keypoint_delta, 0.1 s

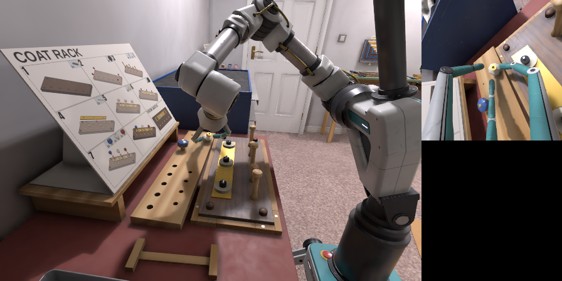R -3 301 704, -9 65 76, 23 75 -61, 43, tips 0 -28 200, 24 14 200, -24 14 199. Base. Camera 362, 1 42 91, 100 -3 0

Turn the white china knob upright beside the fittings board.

R496481525505542478509529453t500500500i500500500m500500500
